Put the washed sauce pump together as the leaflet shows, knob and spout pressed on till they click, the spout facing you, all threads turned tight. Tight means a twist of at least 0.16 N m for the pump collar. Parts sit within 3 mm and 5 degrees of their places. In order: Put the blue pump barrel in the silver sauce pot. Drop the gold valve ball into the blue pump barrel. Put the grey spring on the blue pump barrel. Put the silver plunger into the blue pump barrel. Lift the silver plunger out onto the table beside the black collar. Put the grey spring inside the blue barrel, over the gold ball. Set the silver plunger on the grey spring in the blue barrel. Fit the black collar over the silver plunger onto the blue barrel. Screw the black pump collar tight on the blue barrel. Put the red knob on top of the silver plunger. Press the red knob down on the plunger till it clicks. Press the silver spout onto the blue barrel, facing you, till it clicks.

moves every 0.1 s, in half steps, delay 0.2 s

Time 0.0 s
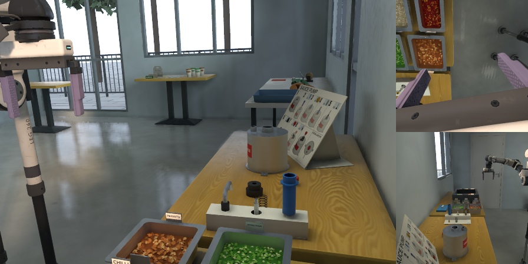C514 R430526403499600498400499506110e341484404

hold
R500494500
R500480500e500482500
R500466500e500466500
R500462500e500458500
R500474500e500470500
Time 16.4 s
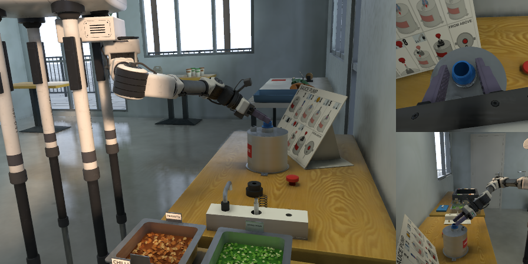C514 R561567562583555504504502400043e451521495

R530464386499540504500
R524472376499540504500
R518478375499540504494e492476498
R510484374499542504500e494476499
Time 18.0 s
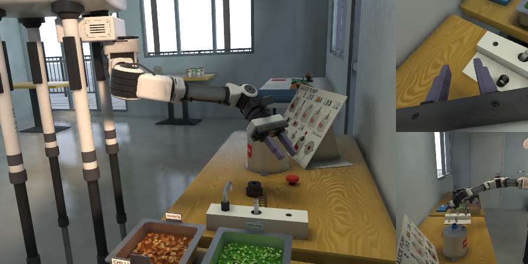C514 R557579475538563432412500452037e449521494

R488590489502530500500e549524520
R493566495502522500500e539516518
R496544497502516500500e526514513
R498524500e513516509
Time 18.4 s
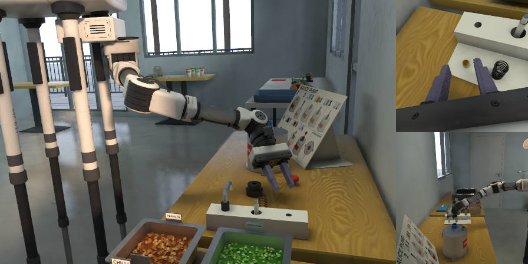C514 R554599471520564426403500474037e458531498

R500508500e504506503
hold
hold
hold
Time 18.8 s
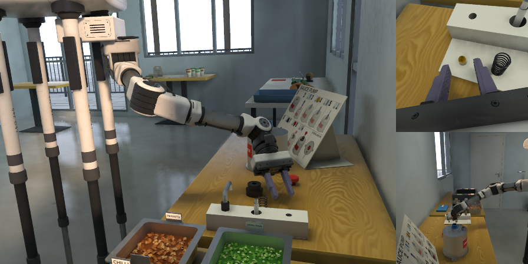C514 R554603471516564425402500479037e461533500

R504512489
R507522477
R508530469e515498505
R510528469e521488506
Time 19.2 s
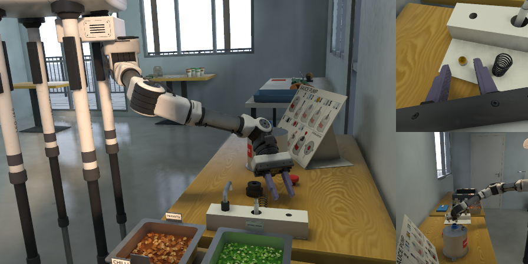C514 R554604469516564425402500479037e461533500

R507520473e517492505
R506516481500500500475
R502512488
R501506494
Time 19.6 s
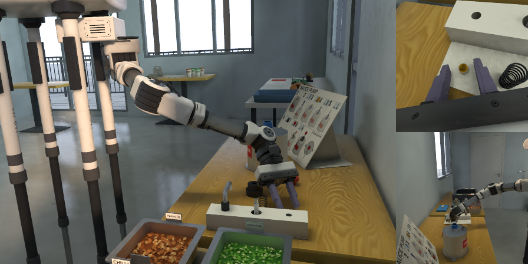C514 R556609463516564425402500479037e465533501

hold
hold
hold
hold
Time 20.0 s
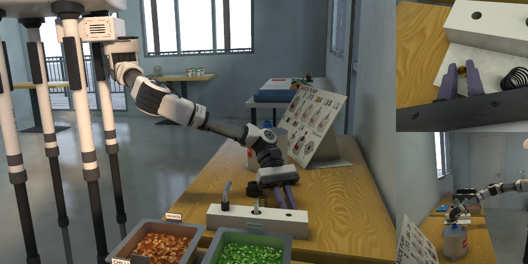C514 R556610462516564425402500479015e465534502

hold
R500480508500496500500
R504458523500490500500
R507440550500478500500
R509438577498468500500
R508438593498462500500
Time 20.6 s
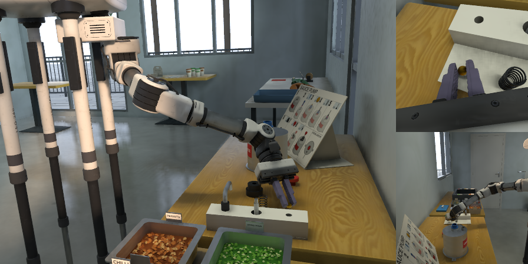C514 R557605465520564426403500474015e464531501

R509440602498462500500e474452485
R508442604498462500500e480450488
R510444606498462500500e483452491
R510446606500460498500e489458494
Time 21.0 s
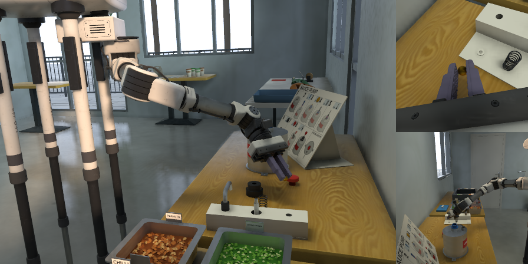C514 R559592484538563433413500450015e457522497

R510444606500460498500
R506448607498462500500
R507446609498462500500
R507450609498460500500e504464503
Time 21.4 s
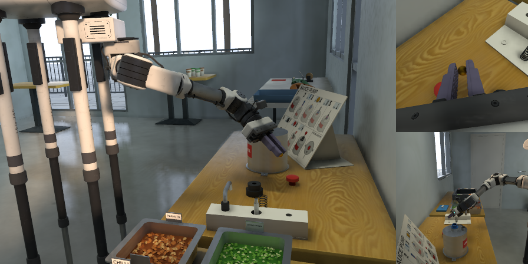C514 R561581506556562446430500429015e455514495

R505450609500460498500e505462505
R503452611500462498500e509464506
R503454613500462498500e513468509
R504456615500460498500e518468512
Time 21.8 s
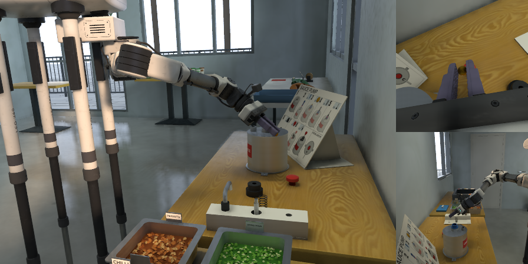C514 R562571528569562462452500412015e455506496

R502462615500462498500e520474510
R502472604500466498500e524484511
R501486590500470500500e524494511
R500504565500476500500e519506508
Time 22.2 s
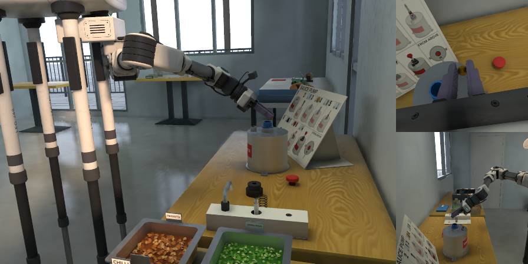C514 R563562551577560481476500403015e459500498

R500516541500484498500e512512502
R499516516500492498500e502512498
R499508504500496500500e500506500
hold
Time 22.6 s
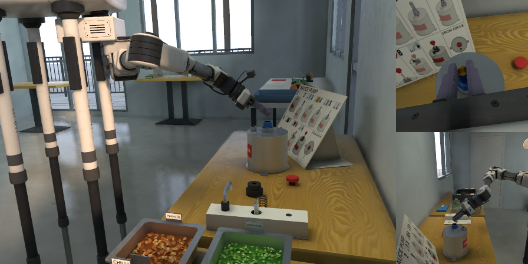C514 R563563563580560493491500400015e463500499

R500500500
R500500500
R500504500
R500514498
R500520498
